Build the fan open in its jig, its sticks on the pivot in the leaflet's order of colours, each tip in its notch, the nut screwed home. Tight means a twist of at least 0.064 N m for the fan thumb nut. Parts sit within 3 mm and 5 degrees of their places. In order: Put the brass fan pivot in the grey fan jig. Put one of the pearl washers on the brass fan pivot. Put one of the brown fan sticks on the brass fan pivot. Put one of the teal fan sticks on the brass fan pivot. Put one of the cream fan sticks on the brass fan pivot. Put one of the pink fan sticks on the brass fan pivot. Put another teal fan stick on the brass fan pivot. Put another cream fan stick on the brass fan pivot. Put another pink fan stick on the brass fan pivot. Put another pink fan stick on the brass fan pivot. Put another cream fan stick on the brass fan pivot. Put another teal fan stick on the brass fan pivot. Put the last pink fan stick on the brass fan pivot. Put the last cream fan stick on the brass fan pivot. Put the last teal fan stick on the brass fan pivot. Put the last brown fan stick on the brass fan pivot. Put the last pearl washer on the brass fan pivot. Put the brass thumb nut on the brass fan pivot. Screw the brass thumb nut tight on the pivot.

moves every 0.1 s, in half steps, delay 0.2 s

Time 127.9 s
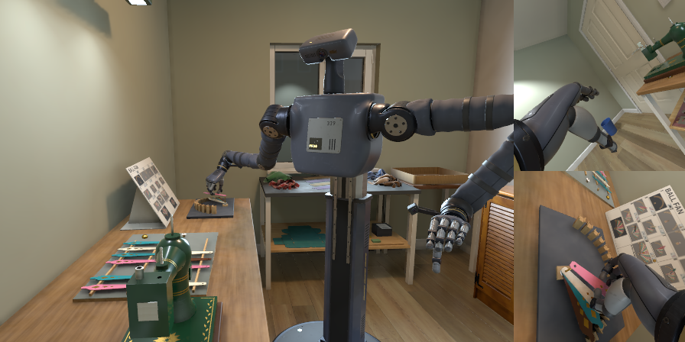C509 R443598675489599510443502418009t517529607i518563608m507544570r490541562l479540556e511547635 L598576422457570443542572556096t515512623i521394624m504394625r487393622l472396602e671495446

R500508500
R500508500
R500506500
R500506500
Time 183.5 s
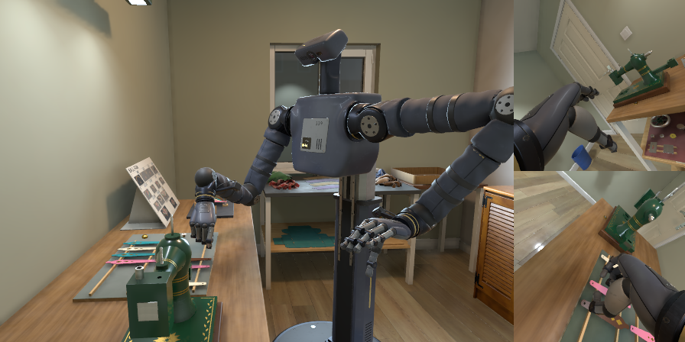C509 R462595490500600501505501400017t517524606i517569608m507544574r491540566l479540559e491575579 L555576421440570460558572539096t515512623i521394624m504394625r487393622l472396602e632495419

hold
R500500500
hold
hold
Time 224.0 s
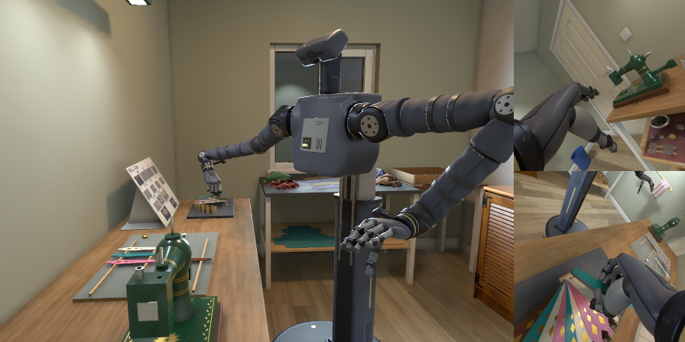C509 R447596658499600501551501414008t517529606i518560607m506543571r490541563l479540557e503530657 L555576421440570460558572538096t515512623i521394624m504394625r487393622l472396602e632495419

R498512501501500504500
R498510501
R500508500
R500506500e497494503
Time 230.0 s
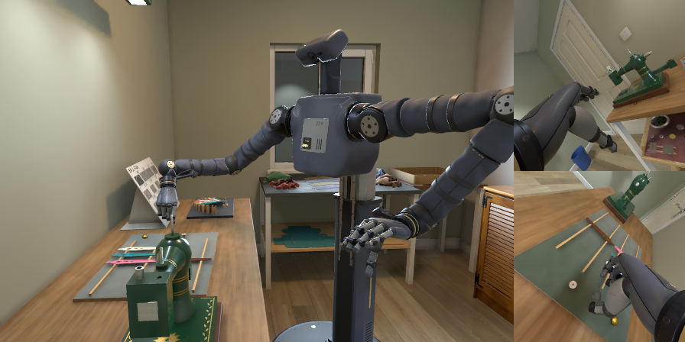C509 R418596548500600502521502402017t517524606i517569608m506543574r490540566l478539560e472550620 L555576421440570460558572538096t515512623i521394624m504394625r487393622l472396602e632495419

R476500397500510500500
R476500397500508500500
R475498398498508501500
R475498398498508501500
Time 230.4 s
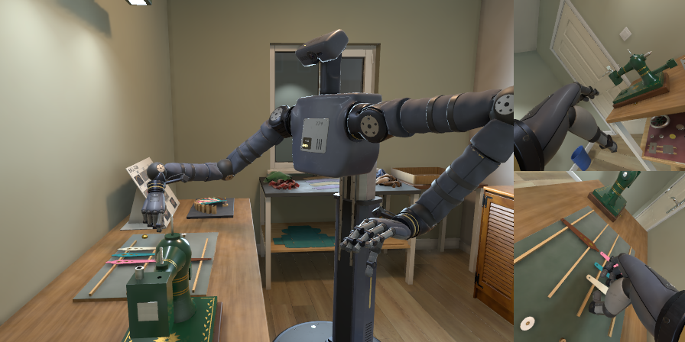C509 R413596525500600502514502401017t517524606i517569608m506543574r490540566l478539560e466553601 L555576421440570460558572538096t515512623i521394624m504394625r487393622l472396602e632495419

R475500398498510501500
R477506404498508501500
R481522425500506503500
R486536449500504503500
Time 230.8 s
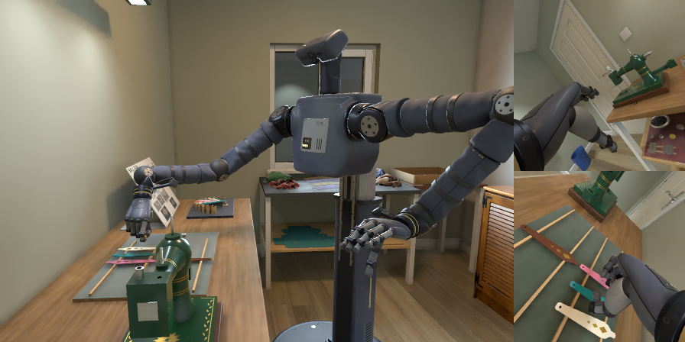C509 R407596503501600502508502400017t517524606i517569608m506543574r490540566l478539560e461550580 L555576421440570460558572539096t515512623i521394624m504394625r487393622l472396602e632495419

R494534477
R498524494498502501500
R500514500
hold
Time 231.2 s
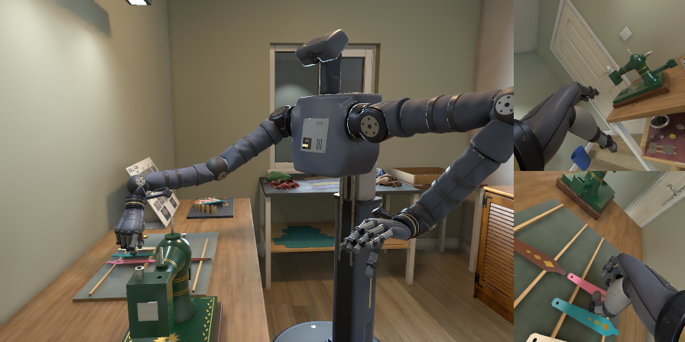C509 R405602493500600502506502400017t517524606i517569608m506543574r490540566l478539560e461546566 L555576420440570460558572539096t515512623i521394624m504394625r487393622l472396602e632495419

hold
R500506503
R500516503
R501526502
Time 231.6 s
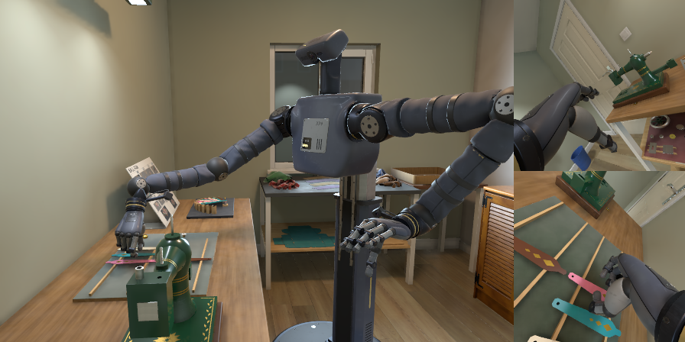C509 R405604493500600501505501400017t517524606i517569608m506543574r490540566l478539560e461547566 L555576421440570460558572539096t515512623i521394624m504394625r487393622l472396602e632495419

R500528500
R500526500
R500518500
R501510502
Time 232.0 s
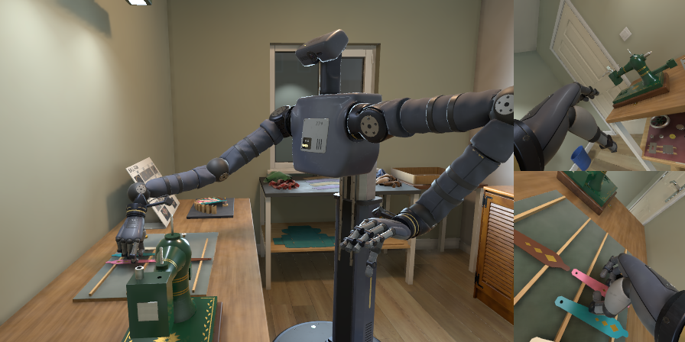C509 R405609494500600501505501400017t517524606i517569608m506543574r490540566l478539560e462547564 L555576421440570460558572539096t515512623i521394624m504394625r487393622l472396602e632495419

hold
hold
hold
Rt500504500i500495500
hold
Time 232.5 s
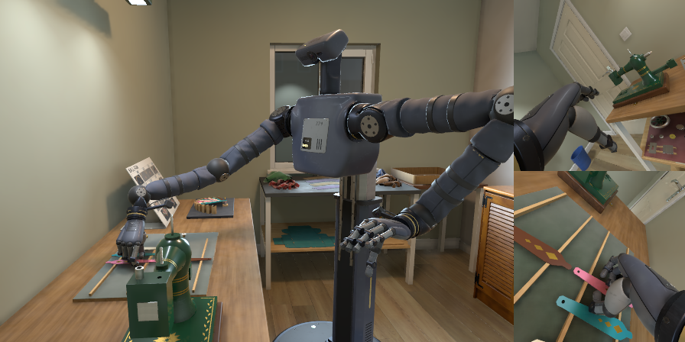C509 R405611494500600501505501400017t517524606i517569608m506543574r490540566l478539560e462547563 L555576421440570460558572538096t515512623i521394624m504394625r487393622l472396602e632495419

Ri500495500
Rt500502500i500495500
Rt500502500i500495500
Rt501503500i501495500
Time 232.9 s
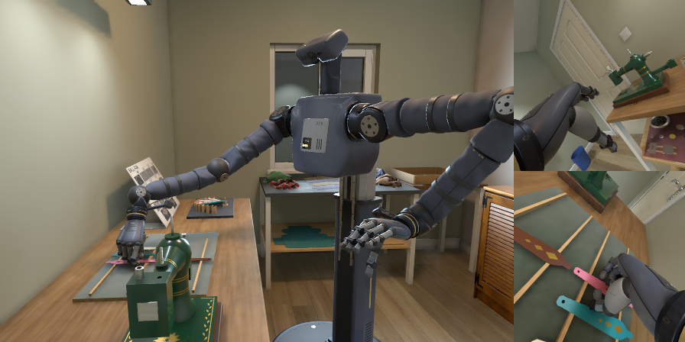C509 R405611494500600501505501400011t517528606i518565608m506543574r490540566l478539560e462547563 L555576421440570460558572538096t515512623i521394624m504394625r487393622l472396602e632495419

Rt501503500i501495500
Rt500499500i500499499
Rt500500499m500500499r500501499l500501498
Ri500499499m500500498r500501498
Rt500502500i500498500m500500497r500500497l501501498
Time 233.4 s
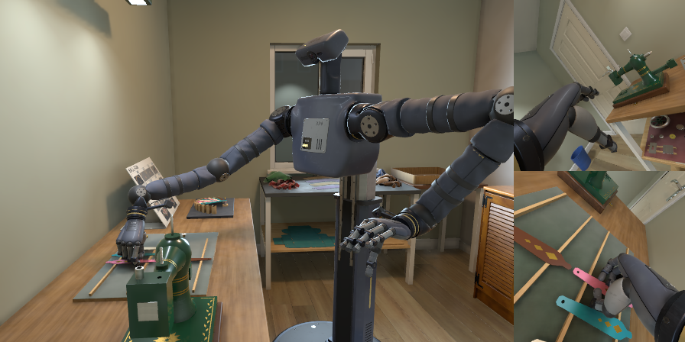C509 R405611494500600501505501400007t518529607i518560608m506543574r490540566l478539560e462547563 L556576421440570460558572538096t515512623i521394624m504394625r487393622l472396602e632495419

Rt500502500r500500498l501500498
hold
hold
R500496500m500501499r500500499
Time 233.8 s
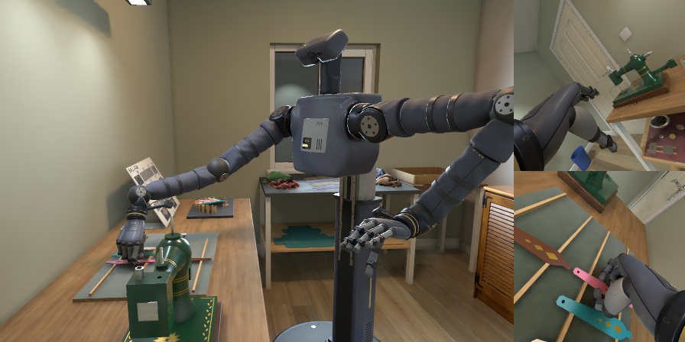C509 R405611494500600501505501400007t517530607i518560608m506543571r490540563l479540557e462547563 L556576421440570460558572538096t515512623i521394624m504394625r487393622l472396602e632495419

R500486500
R500464503
R501438507
R508432528500496500500
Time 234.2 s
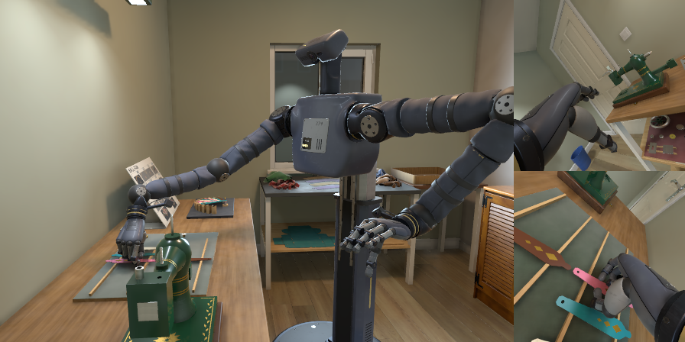C509 R405609494500600501505501400007t517530607i518561609m506544570r490540563l479540557e462547564 L555576421440570460558572539096t515512623i521394624m504394625r487393622l472396602e632495419

R516446560500492500500
R522468589502490499500
R527486603500488497500
R528498607499486498500
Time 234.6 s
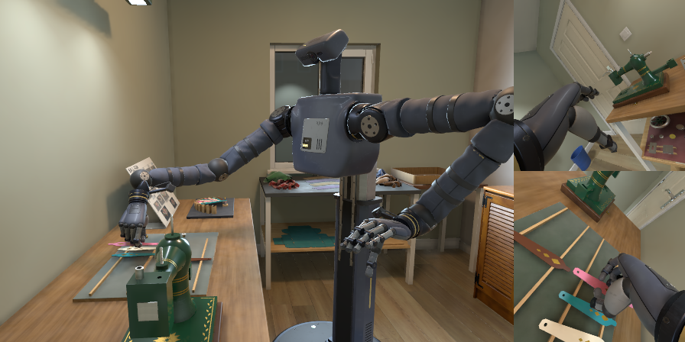C509 R407597500499600501508502400007t517530607i518561609m506544570r490540562l479540556e461549575 L556576420440570460558572539096t515512623i521394624m504394625r487393622l472396602e632495419

R529502609499486498500
R529502609500486497500e521498597
R529502609502488499500
R528502607502488499500
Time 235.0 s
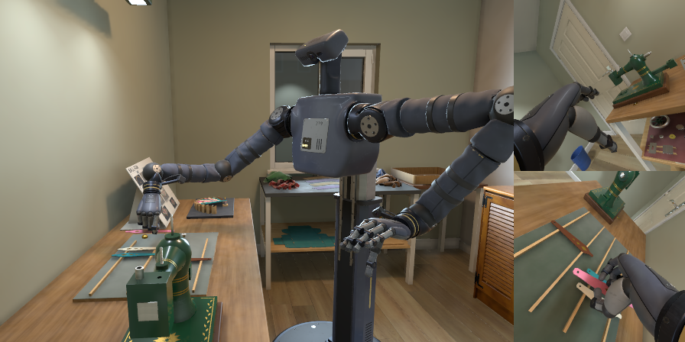C509 R413595523499600501517501401007t518530607i518561609m506544570r490540562l479540556e465553597 L555576421440570460558572538096t515512623i521394624m504394625r487393622l472396602e632495419

R528502607500486497500
R528502607499486498500
R529502609499488498500
R529502609502488499500
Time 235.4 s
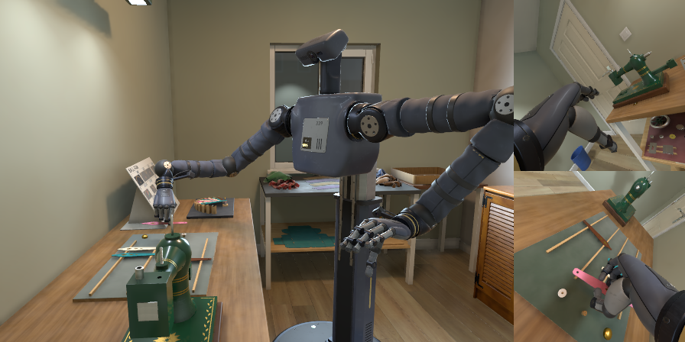C509 R419595546499600502527502404007t518530607i518561609m506544570r490540562l479540556e471551616 L555576421440570460558572538096t515512623i521394624m504394625r487393622l472396602e632495419

R528500607502486499500
R528500605500486500500
R528502607500488500500
R528502607502488499500
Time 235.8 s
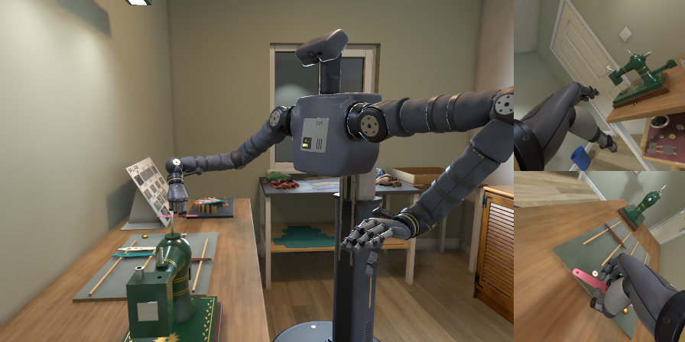C509 R425595570499600501536502407007t518530607i518561609m506544570r490540562l479540556e478544634 L555576421440570460558572538096t515512623i521394624m504394625r487393622l472396602e632495419

R529500606502486499500
R529500606500486497500
R528502607500488497500
R528502607502488499500
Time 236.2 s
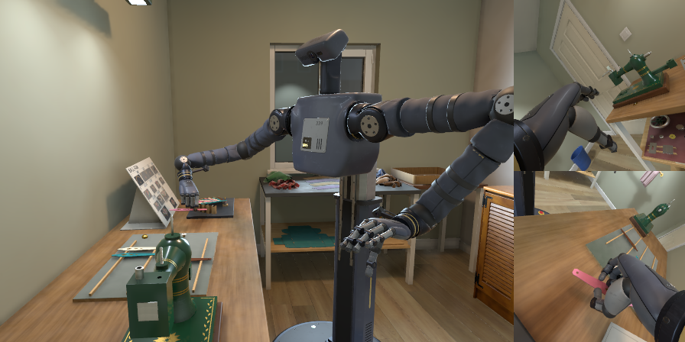C509 R431596593498600501545502411007t518530607i518561609m506544570r490540562l479540556e486534647 L555576421440570460558572538096t515512623i521394624m504394625r487393622l472396602e632495419

R529502606502488499500
R530502608502488499500
R529502609502486499500
R529502609502486499500
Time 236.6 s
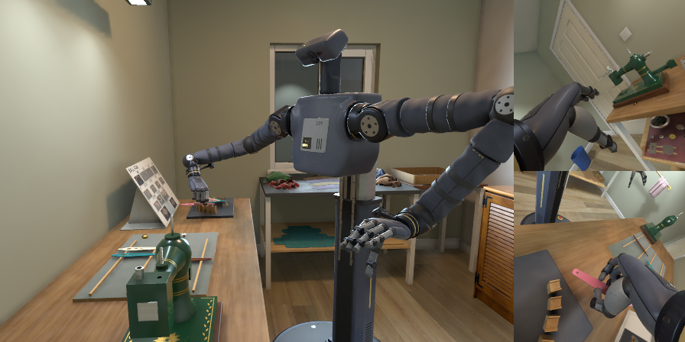C509 R438596616499600500553501415007t518530607i518561609m506544570r490540562l479540556e495529654 L555576421440570460558572538096t515512623i521394624m504394625r487393622l472396602e632495419

R530502608503488500500
R528504602503488500500
R526504590502490499500
R519502570503492497500
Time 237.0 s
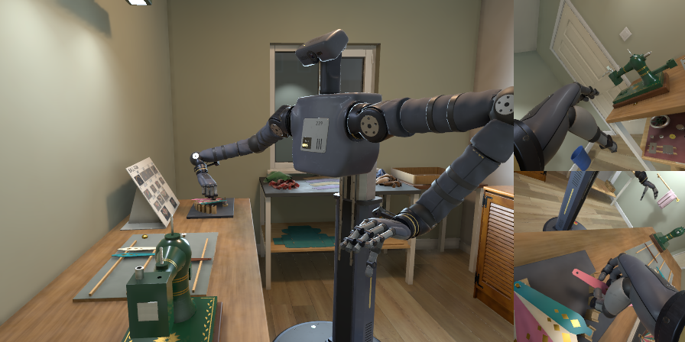C509 R444595639498600500561501421007t518530607i518561609m506544570r490540562l479540556e501529657 L555576421440570460558572538096t515512623i521394624m504394625r487393622l472396602e632495419

R513502547503494497500e500488503
R506502523e497490503
R505502509
hold
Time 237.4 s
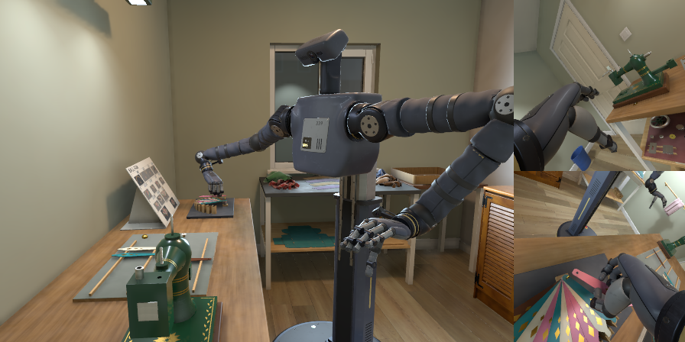C509 R448596655499600501566501425007t518530607i518561609m506544570r490540562l479540556e502527658 L555576421440570460558572538096t515512623i521394624m504394625r487393622l472396602e632495419

R500500500
hold
R498502501502500499500
R498502501502500496500
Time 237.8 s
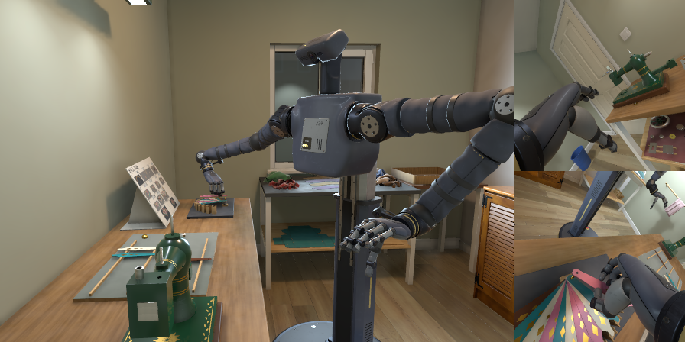C509 R448596656499600501567501425007t518530607i518561609m506544570r490540562l479540556e502526658 L556576421440570460558572539096t515512623i521394624m504394625r487393622l472396602e632495419

R498504501503500495500
R498506501505500493500
R497508503504498492500
R496506501504498492500
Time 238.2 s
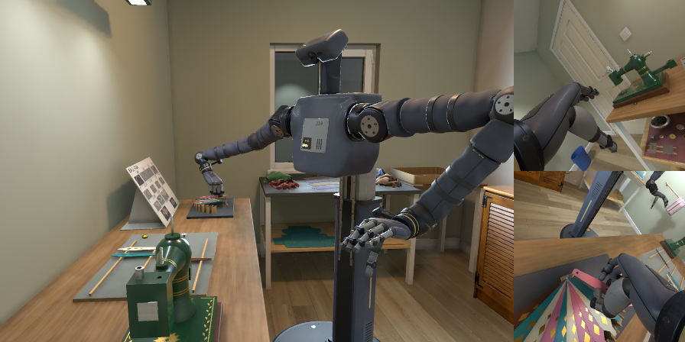C509 R448597656502600503567501425007t518530607i518561609m506544570r490540562l479540556e501526658 L555576421440570460558572538096t515512623i521394624m504394625r487393622l472396602e632495419

R496504501505500493500
R498504501505500493500
R498504501
R500506500
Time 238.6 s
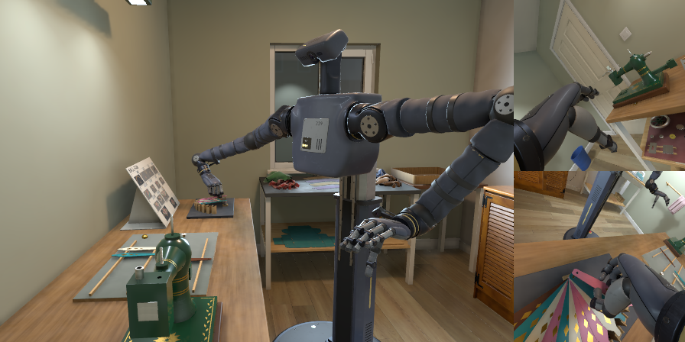C509 R448598657508599506567499426007t518530607i518561609m506544570r490540562l479540556e496525656 L555576421440570460558572538096t515512623i521394624m504394625r487393622l472396602e632495419

R500508500
R500508500
R500506500
R500506500
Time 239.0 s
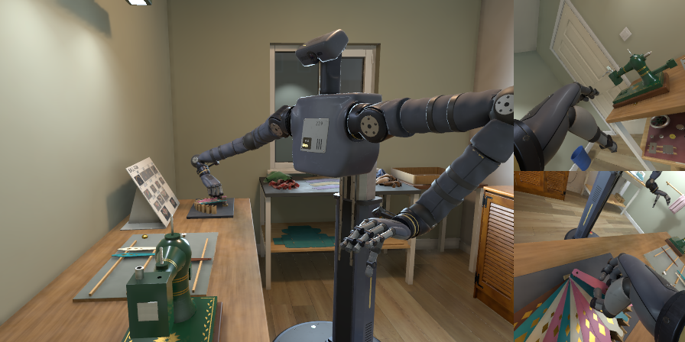C509 R448599657509599507567499426007t518530607i518561609m506544570r490540562l479540556e494525655 L555576421440570460558572538096t515512623i521394624m504394625r487393622l472396602e632495419

R500508500
R500508500
R500508500
R500506500
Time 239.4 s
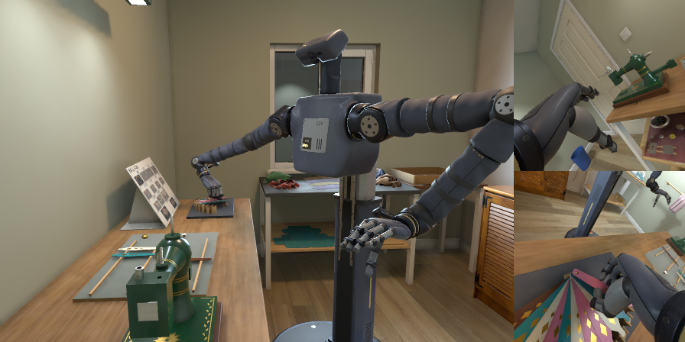C509 R448601657509599507567499426007t518530607i518561609m506544570r490540562l479540556e494526655 L555576421440570460558572538096t515512623i521394624m504394625r487393622l472396602e632495419

R500506500
R500506500
R500506500
hold
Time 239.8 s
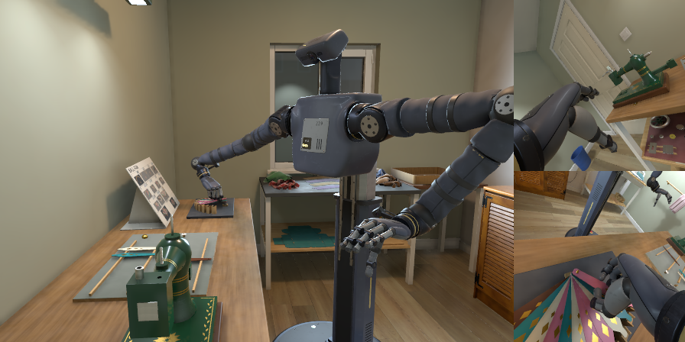C509 R448602657509599507567499426007t518530607i518561609m506544570r490540562l479540556e494527654 L555576421440570460558572538096t515512623i521394624m504394625r487393622l472396602e632495419

hold
R503496500
R503492500
hold
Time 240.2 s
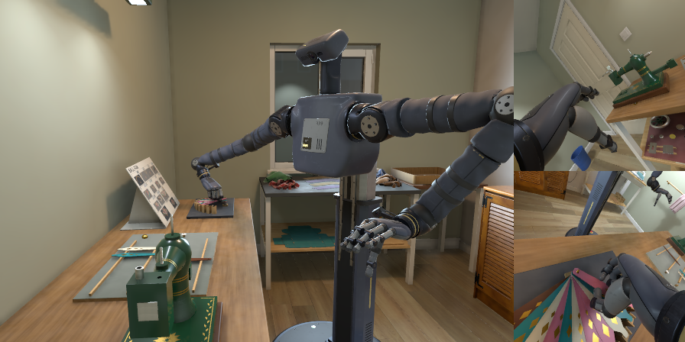C509 R448603657509599507567499426007t518530607i518561609m506544570r490540562l479540556e493527654 L556576421440570460558572538096t515512623i521394624m504394625r487393622l472396602e632495419

R500496500
R500500500
R500506500
R500508500
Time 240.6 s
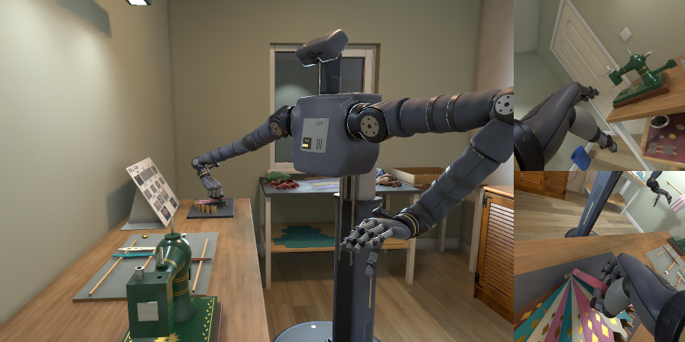C509 R448602657509599507567499426007t518530607i518561609m506544570r490540562l479540556e494526655 L556576421440570460558572539096t515512623i521394624m504394625r487393622l472396602e632495419

R500506500
hold
hold
R500500500
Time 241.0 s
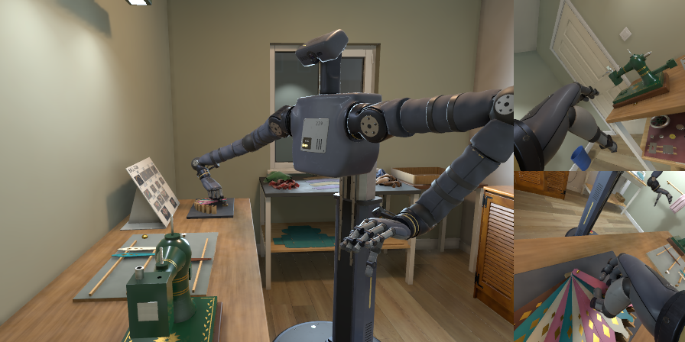C509 R448603657509599507567499426007t518530607i518561609m506544570r490540562l479540556e494527654 L555576421440570460558572538096t515512623i521394624m504394625r487393622l472396602e632495419

hold
hold
R500504500498500501500
R500506500
R500504500
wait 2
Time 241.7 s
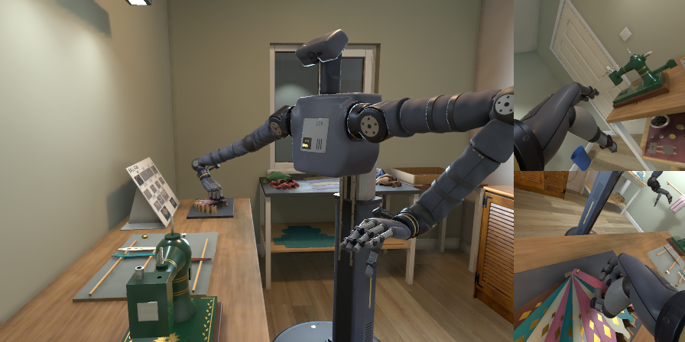C509 R448604657509599506567499426007t518530607i518561609m506544570r490540562l479540556e494528654 L555576421440570460558572538096t515512623i521394624m504394625r487393622l472396602e632495419

hold
Ri500499500
Rt500499500i500501500
Rt500497501i500502500
Rt500496501i500504500
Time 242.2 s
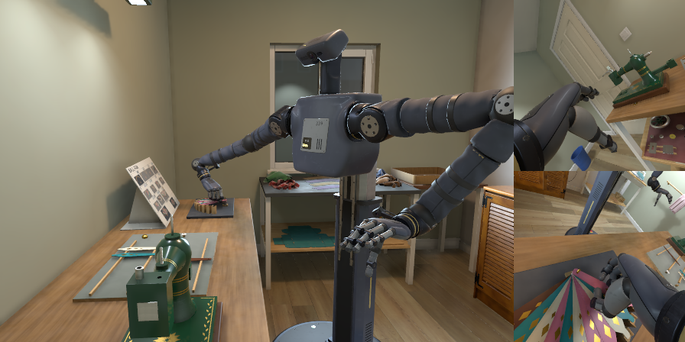C509 R448604657508599506567499426007t518530607i518561609m506544570r490540562l479540556e494528654 L556576421440570460558572538096t515512623i521394624m504394625r487393622l472396602e632495419

Rt499495500i499505500
Rt499492501i499507499m500500502r500500502l500500501
Rt499493501m500500503l500500502
Rt499495500m500500503r500500502
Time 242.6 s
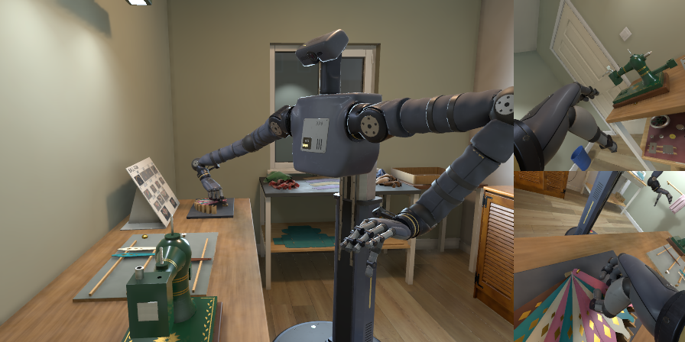C509 R448604657508599506567499426013t518527607i518565609m506544570r490540562l479540556e494528654 L556576421440570460558572539096t515512623i521394624m504394625r487393622l472396602e632495419

Rt499497500r500500502l500500502
Rm500500501
Rt500499500
R500498500
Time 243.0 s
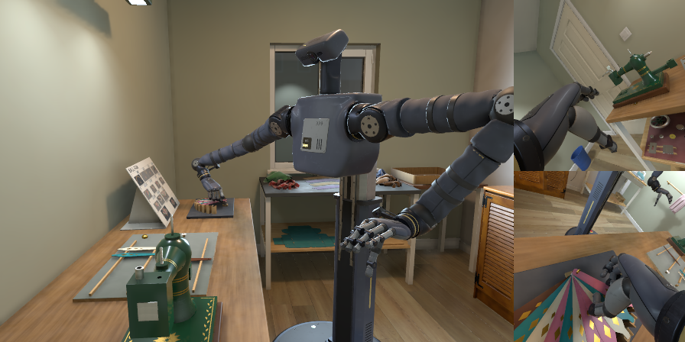C509 R448604657508599506567499426021t516520606i517570608m506544573r490540566l479539559e494528654 L556576421440570460558572538096t515512623i521394624m504394625r487393622l472396602e632495419

R500490500m500500501
R499476498t500502500
R494462484500502500500t501504500e503476510
R489456462500506500500
R479470431498510501500
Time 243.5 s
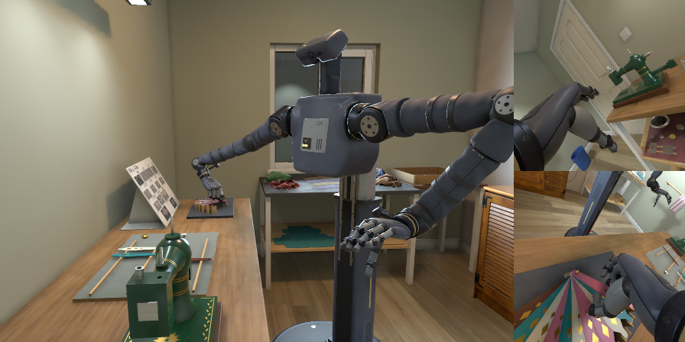C509 R448601657508599506567499426022t516520607i517570608m506544574r490540566l478539559e494526655 L555576421440570460558572538096t515512623i521394624m504394625r487393622l472396602e632495419

R470490408498514501500
R466500398498514501500t500501500
R465500393498514501500e478506487
R465500393497516503500e474506485
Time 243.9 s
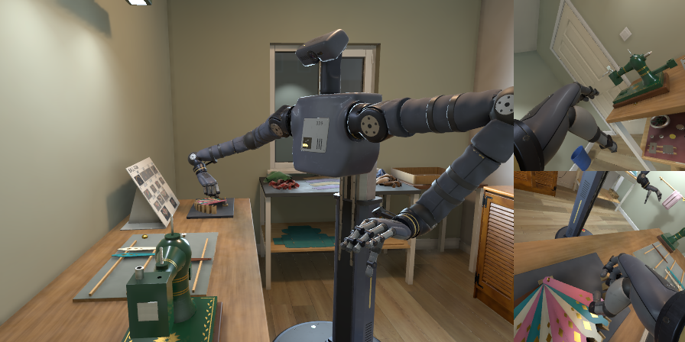C509 R443595643508600506562499422018t517524606i517570608m506544574r490540566l478539559e494525655 L556576421440570460558572538096t515512623i521394624m504394625r487393622l472396602e632495419

R465500393498516504500
R467500395498516504500
R465500393497516503500
R464502395497516503500
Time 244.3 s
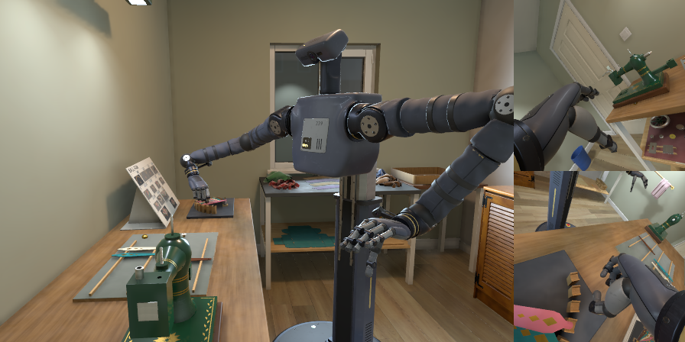C509 R436595620507600505553500415017t517524606i517570608m506544574r490540566l478539559e489527652 L556576421440570460558572539096t515512623i521394624m504394625r487393622l472396602e632495419

R464502395498516504500
R465502393498516504500
R465500393498514504500
R465500393498514504500
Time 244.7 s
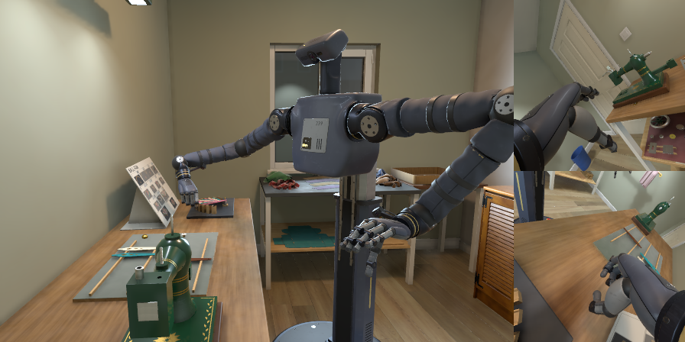C509 R428596598506600503543500410017t517524606i517570608m506544574r490540566l478539559e483534645 L555576421440570460558572538096t515512623i521394624m504394625r487393622l472396602e632495419

R467500395500516503500
R467500395500516503500
R467500395498516504500
R467500395498516504500
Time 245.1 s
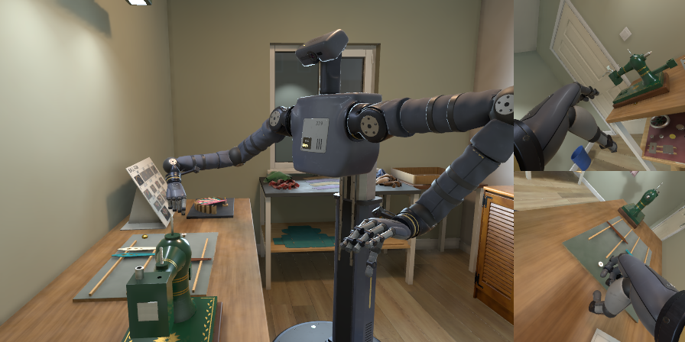C509 R421596574505600502532501405017t517524606i517570608m506544574r490540566l478539559e476543632 L555576421440570460558572538096t515512623i521394624m504394625r487393622l472396602e632495419

R467500395500516503500
R467500395501514504500
R467500395500514506500
R467500395498516504500
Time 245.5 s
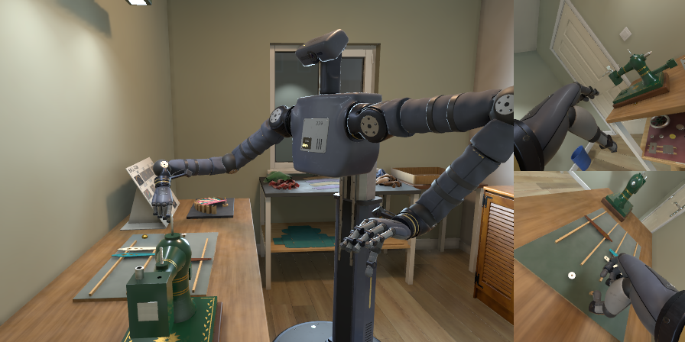C509 R413596551503600502521501402017t517524606i517570608m506544574r490540566l478539559e469549616 L556576421440570460558572538096t515512623i521394624m504394625r487393622l472396602e632495419

R468504399500516503500
R473518415500512503500
R481532437500508503500
R489536468500506503500
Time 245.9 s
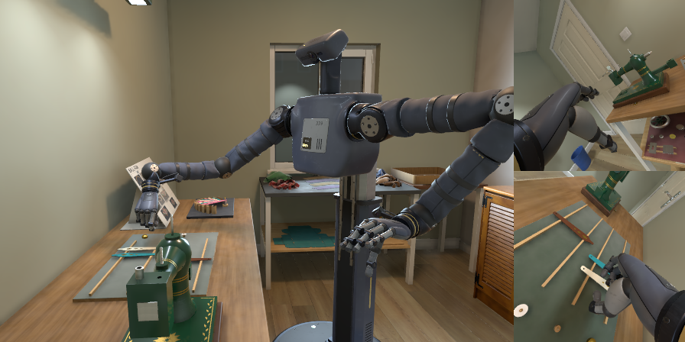C509 R406596528501600501509501400017t517524606i517570608m506544574r490540566l478539559e463550598 L556576421440570460558572539096t515512623i521394624m504394625r487393622l472396602e632495419

R495530491
R498518501
R501506502
hold
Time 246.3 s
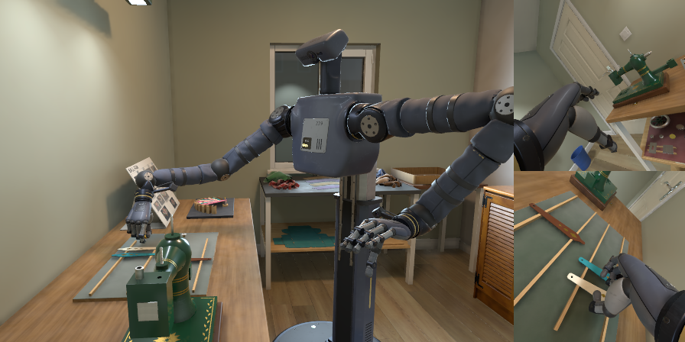C509 R403603520500600502505502400017t517524606i517570608m506544574r490540566l478539559e462551588 L555576421440570460558572539096t515512623i521394624m504394625r487393622l472396602e632495419

hold
R500508500
R501516502
R501524502
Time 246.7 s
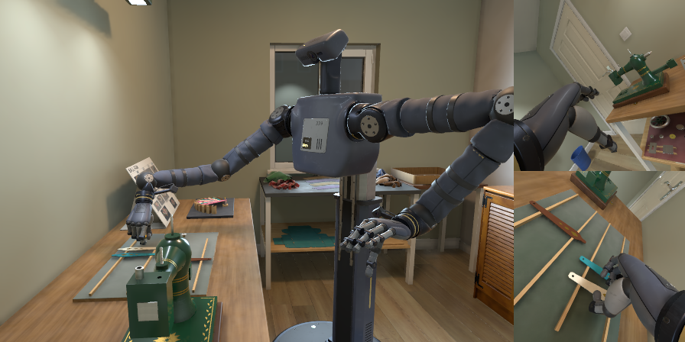C509 R403604520500600501505501400017t517524606i517570608m506544574r490540566l478539559e462551588 L555576421440570460558572539096t515512623i521394624m504394625r487393622l472396602e632495419

R500528500
R500526500
R500518500
R501510502
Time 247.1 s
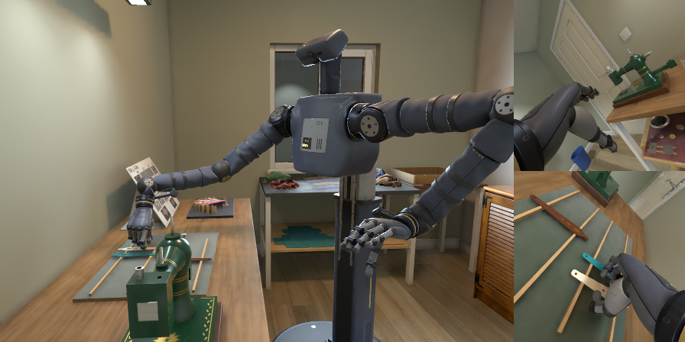C509 R403608520500600501505501400017t517524606i517570608m506544574r490540566l478539559e463552587 L555576421440570460558572538096t515512623i521394624m504394625r487393622l472396602e632495419

hold
Ri500499500
hold
hold
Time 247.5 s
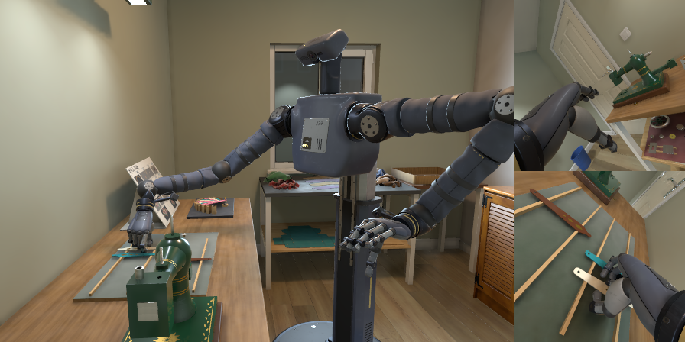C509 R403611520500600501505501400017t517524606i517570608m506544574r490540566l478539559e463553587 L556576421440570460558572538096t515512623i521394624m504394625r487393622l472396602e632495419

hold
Rt501505500i501495500
hold
Rt500504500i500495500
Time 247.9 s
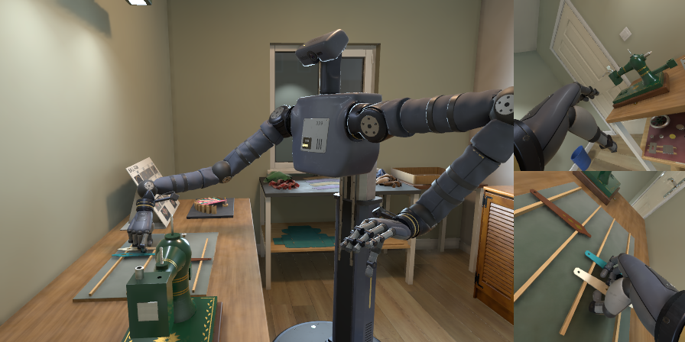C509 R403611520500600501505501400017t517524606i517570608m506544574r490540566l478539559e463553587 L556576421440570460558572538096t515512623i521394624m504394625r487393622l472396602e632495419

Ri500495500
Rt500501500i501495500
Rt500502500i501495500
Rt500499500i500499500
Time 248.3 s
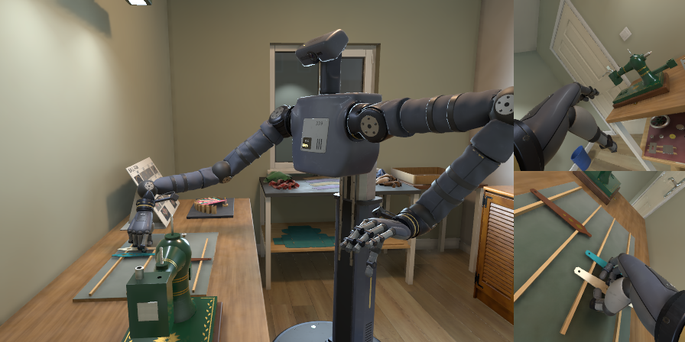C509 R403611520500600501505501400009t517529607i518564608m506544574r490540566l478539559e463553587 L555576421440570460558572539096t515512623i521394624m504394625r487393622l472396602e632495419

Rt500500499i500499499m500500498r500500499l500500499
Rm500500497r500500498l500500498
Rt500502499i500498499
Rm500500498r500501498l501500498
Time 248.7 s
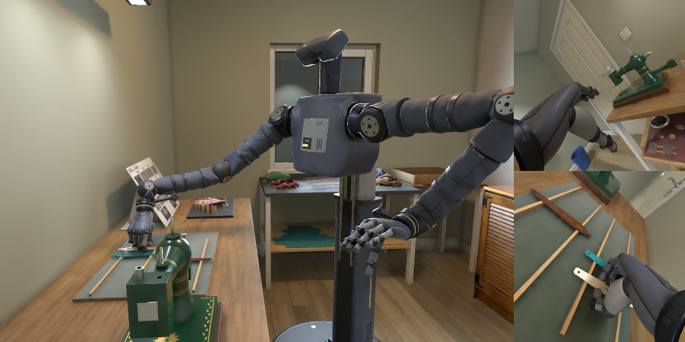C509 R403611520500600501505501400009t517529606i518561608m506544573r490540565l478539559e463553587 L555576421440570460558572539096t515512623i521394624m504394625r487393622l472396602e632495419

hold
R499494498
R500484500i500498499r500500499
R500462503
